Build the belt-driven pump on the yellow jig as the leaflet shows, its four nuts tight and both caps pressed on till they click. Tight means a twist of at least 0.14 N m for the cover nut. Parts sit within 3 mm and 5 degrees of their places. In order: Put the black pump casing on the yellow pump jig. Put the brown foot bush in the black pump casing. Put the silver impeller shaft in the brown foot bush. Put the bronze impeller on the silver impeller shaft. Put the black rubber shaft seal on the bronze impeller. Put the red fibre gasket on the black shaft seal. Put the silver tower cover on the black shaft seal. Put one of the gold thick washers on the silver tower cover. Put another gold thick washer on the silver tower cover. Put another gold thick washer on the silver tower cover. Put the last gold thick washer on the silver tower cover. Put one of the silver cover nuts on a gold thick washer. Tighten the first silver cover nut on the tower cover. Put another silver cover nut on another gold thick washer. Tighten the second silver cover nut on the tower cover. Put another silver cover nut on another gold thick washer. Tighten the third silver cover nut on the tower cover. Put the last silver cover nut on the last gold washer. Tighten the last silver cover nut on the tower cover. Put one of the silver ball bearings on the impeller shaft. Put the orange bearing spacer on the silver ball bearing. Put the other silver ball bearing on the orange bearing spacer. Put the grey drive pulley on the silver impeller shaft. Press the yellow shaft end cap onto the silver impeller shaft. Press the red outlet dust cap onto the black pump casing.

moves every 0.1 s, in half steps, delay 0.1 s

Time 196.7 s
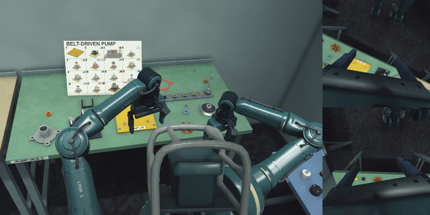C543 R569722440500600499412499453110e635669405 L497692428500600500412500453110e446658377

hold
R500500502
R499500508504500502500
R499500516508502505500
R496498526512502507500e504504496
R495496540515502509500e504500494
R497494552521504511500e507506492
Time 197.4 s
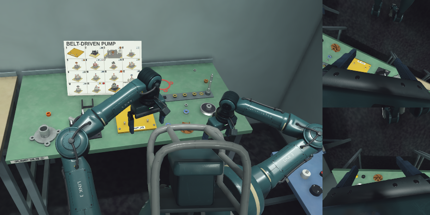C543 R569722444497600504411499454110e636670404 L497692428500600500412500453110e446658377

R498492562527504514500e509516493
R497486572533502514500e511516491
R499480582537502516500e511518491
R500472590541502517500e511520493
R502464596547500515500e510524495
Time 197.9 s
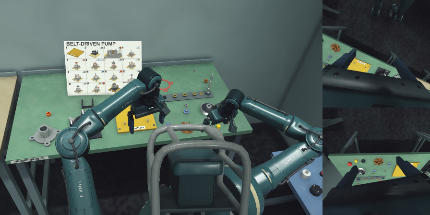C543 R568719461485594529410499456110e638673402 L497693428500600500412500453110e446658376

R503456600551498515500
R507446601553496516500
R508436599557494512500e508528497
R506426593562492508500e506532500
R502418586564490506500e504534504
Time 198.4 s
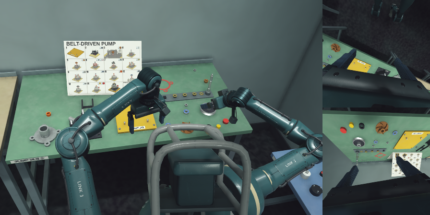C543 R569707487472568567411508455110e640681401 L497692428500600500412500453110e446658376

R501410578566486502500e502530506
R494408564568482496500e499528510
R483406547571480491500e499528512
R472408532571476487500e495524516
R461414515571474481500e493522520
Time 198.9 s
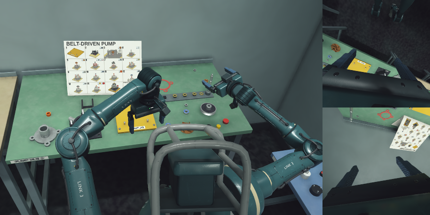C543 R568686505461524589417532454110e640689404 L497692428500600500412500453110e446658376

R450424499570472477500
R437434484568468470500
R426448471566466464500e482512529 Le500502500
R419464459565464458500
R406478444572458449500
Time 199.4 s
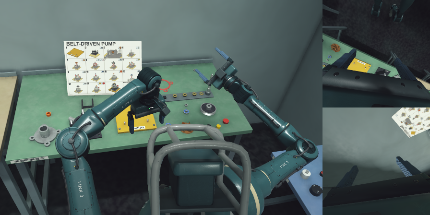C543 R554665506436479574441575470110e637694409 L497692428500600500412500453110e446658377

R400506437570456440500
R416532440560460442500e476488528 Le500500500
R431548445554462439500e478480525
R447560448550464437500e480476523 Le498498498
R465580460542466435500e479474521
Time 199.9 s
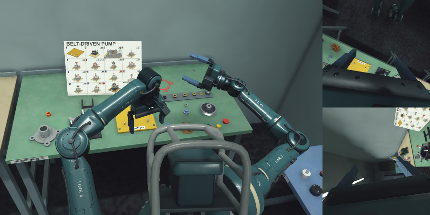C543 R533666492408484536486599506110e631692417 L497693428500600500412500453110e446658377

R486584471539470432500e481470517
R505586480535474430500e481470517
R525582492531476430500e485468509
R542576501526480434500e485468509
R558566508522486435500e488466505
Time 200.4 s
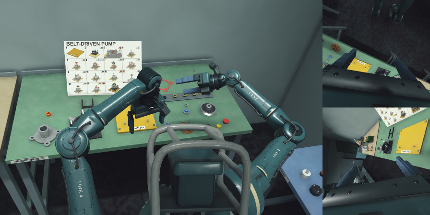C543 R529690483409541510541577549110e626685421 L497692428500600500412500453110e446658377

R571556515518490435500e490466501
R577542517514494439500e488468503
R583532517512496445500e492470499
R583520515509498449500e494472496
R581510515507502454500e494474496
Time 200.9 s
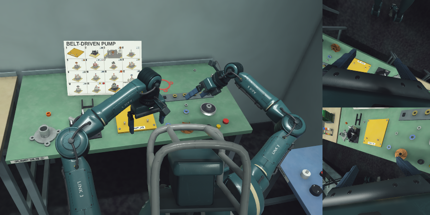C543 R548703487444582514568536564110e624677422 L497693428500600500412500453110e446658377

R573504513505504460500e494476496
R563498510504504466500e496480496
R554496506502504472500e498484494
R544494503501504478500
R532494502501502484500
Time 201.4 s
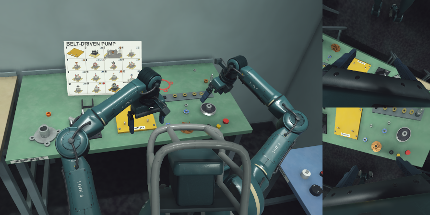C543 R567704490476595519577507563110e623671420 L497692428500600500412500453110e446658377

R520498503501502490500
hold
R502500500
hold
hold
hold
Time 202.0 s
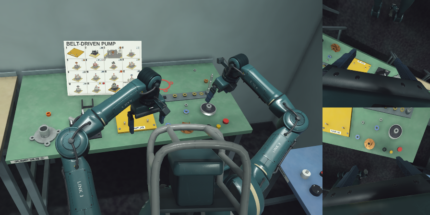C543 R572703491484597520579500562110e623670420 L497693428500600500412500453110e446658377

B503498500
B511495501
B520490503
B529486504
B537482505
B544478505
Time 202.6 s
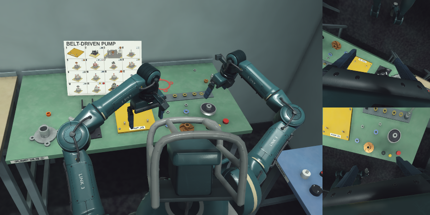C543 R571703499484597520578500562110e622670429 L496692436500600500412500452110e446658384

B550475506
B556473507
B559472507
B561470507
B562470508
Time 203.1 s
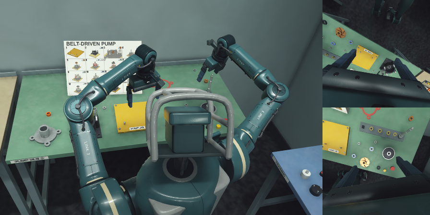C543 R565703531483597520577500564110e618670462 L492693466500600500413500450110e443658413

B562470508
B560471508
B557472507
B552474506
B546477505
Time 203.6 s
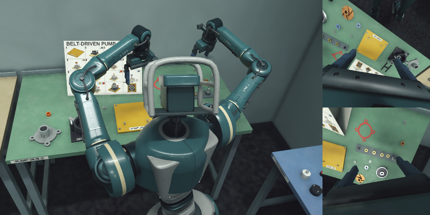C543 R558703568483597519575500566110e613670501 L487693502500600500415500448110e439658447

B540481505
B532485504
B524488503
B515492502
hold
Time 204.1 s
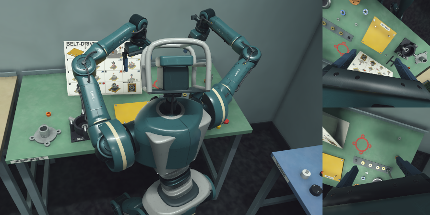C543 R553703591483597519574500568110e609670524 L483693523500600500416500446110e436658467

hold
hold
R510516503498506500460 L485512492500490500500e484494488 B501500500
R519536509494514499460e508524503 L468528485500478500500e465490475
R529554510492524501460e512536504 L451540477500462500500e446498468
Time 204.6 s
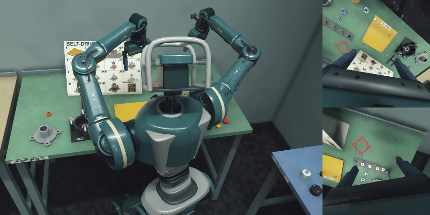C543 R553703592482597519574500567110e609671526 L483693524500600500416500446110e435657468

R539566510490532501460e514538502 L440550469500450500500e435508462
R547582513486542498460 L428560463500438500500e428514455
R550592515484550498461 L423564461500428500500e426516449
R554596518484554498500e503532505 L421564460500424498500e431518446
R556596516484556496500e499532508 L425564461500424500500e439520447
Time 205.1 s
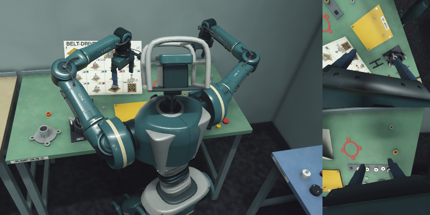C543 R562721596488598513590505543065e611679527 L467706517500600500448500415110e417659457

R556596516485556494500 L428562463498424500500e444528452
R552592516489556494500 L428560463500422500500
R549584513491548495500 L426560463500422500500
R545574512493540495500e486522516 L426560463500424500500
R535560511495530495500e488522510 L425562463500424500500
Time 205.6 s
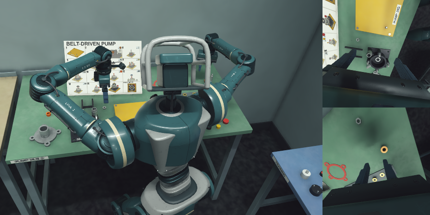C543 R576746600496600504600504492039e609685530 L447723507500600500517500401110e402666443

R527546510497522495500 L423564461500424500500
R516528504498512498500 L427562461500432500500
R510516503500506498500 L432558464500440500500
L443546472500454500500
L457536478500466500500
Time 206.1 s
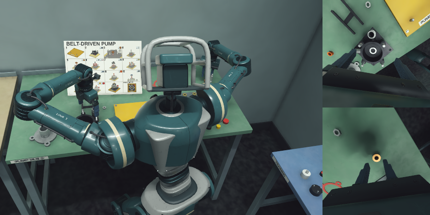C543 R584759603500600500595500470039e607689532 L425741495500600501578500437110e393674428

L472524486500480500500e495504481
L485512494500490500500e499498492
L494502499
hold
hold
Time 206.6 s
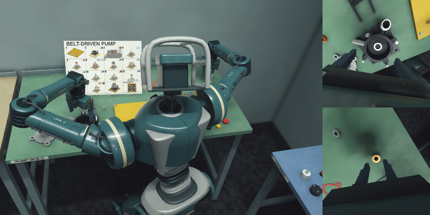C543 R584760603500600501595500470039e607689532 L418747492501600501588500452110e392676423

L500500500
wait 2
L504506501
L506512501
L508520501
L510526501
L508534501
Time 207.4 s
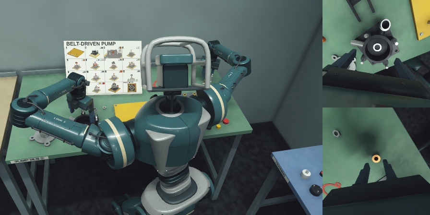C543 R584760603500600501596500470039e607689532 L419749492500600500588500452110e392677424

L502540500
L500540502
L500536500
L500530500
L500524500
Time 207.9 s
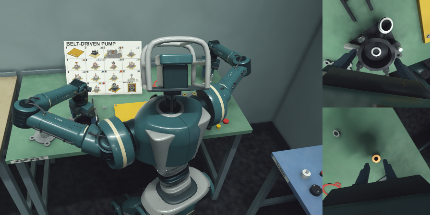C543 R584760603500600501596500470039e607689532 L420759492500600500588500452110e391681426

L500514500
L500508500
hold
hold
hold
L500502500498500500483
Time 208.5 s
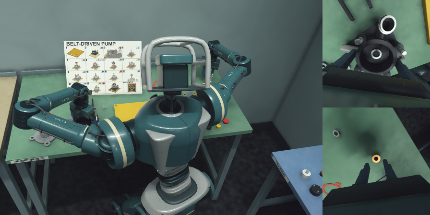C543 R584759603500600501596500470039e607689532 L420762492500600501588500452110e391682427

hold
hold
hold
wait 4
L500494500
L500482500
